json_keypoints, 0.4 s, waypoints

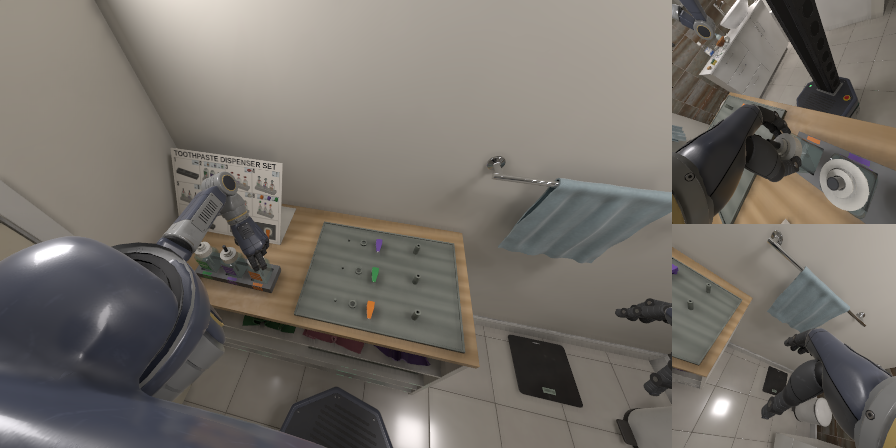R 411 -359 335, 0 0 -100, 100 9 0, 96, tips 15 -12 123, 21 106 124, 4 106 125, -13 107 122, -28 104 102. L 350 430 124, 0 0 -100, 42 91 0, 38, tips 21 -20 124, 24 -72 125, 6 -75 125, -11 -43 56, -22 -42 51. Base. Head 26 50. Camera 101 35 772, 58 28 -77, 44 -90 0
{"right": {"points": [410.9, -359.1, 455.3, 353.2, -364.3, 335.3, 468.7, -354.1, 335.3], "thumb": [15.0, -12.0, 123.1], "index": [21.1, 105.7, 124.2], "middle": [4.0, 106.2, 125.3], "ring": [-12.5, 106.7, 121.6], "little": [-28.1, 104.4, 102.2]}, "left": {"points": [350.7, 430.2, 244.1, 362.6, 456.9, 124.1, 338.3, 403.8, 124.1], "thumb": [21.3, -20.2, 123.9], "index": [24.3, -72.4, 124.9], "middle": [6.0, -74.7, 125.0], "ring": [-10.5, -42.6, 55.8], "little": [-21.8, -41.8, 50.7]}, "base": [0.0, 0.0, 0.000], "head": [0.455, 0.874]}

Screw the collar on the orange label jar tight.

{"right": {"points": [411.5, -359.4, 455.1, 353.7, -364.6, 335.1, 469.3, -354.4, 335.1], "thumb": [14.9, -11.9, 123.1]}, "left": {"points": [351.2, 429.7, 244.3, 359.8, 449.3, 124.3, 341.9, 410.3, 124.3], "thumb": [7.9, -37.9, 119.2], "index": [24.3, -66.7, 124.0], "middle": [7.1, -66.6, 123.0], "ring": [-10.5, -42.5, 55.9], "little": [-21.4, -41.8, 50.7]}}
